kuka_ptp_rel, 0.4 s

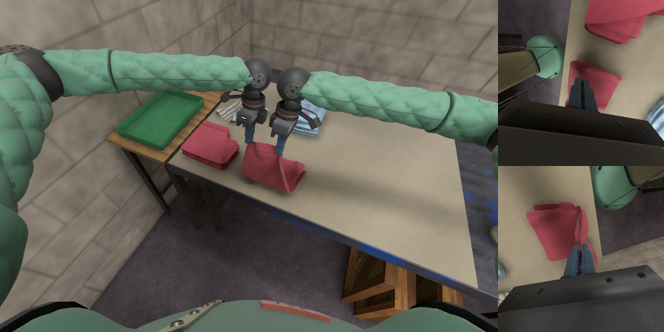R joints 73 44 -82 120 88 -91 11, 609 -100 1004, -18 8 -98, -88 43 19, 5. L joints 86 28 -96 108 93 -89 -36, 656 -2 1004, -18 8 -98, 88 -43 -20, 3. Torso joints 769. Base. Head 0 52. Camera 141 -2 1521, 61 0 -79, 0 -100 0

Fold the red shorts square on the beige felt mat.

R: PTP_REL {A1 -1.04, A2 0.48, A3 0.36, A4 -6.80, A5 4.78, A6 0.87, A7 -6.95}
R: GRIP(0.0)
L: PTP_REL {A1 -1.21, A2 -4.80, A3 -0.28, A4 -9.59, A5 3.69, A6 -3.56, A7 -5.12}
L: GRIP(5.6)
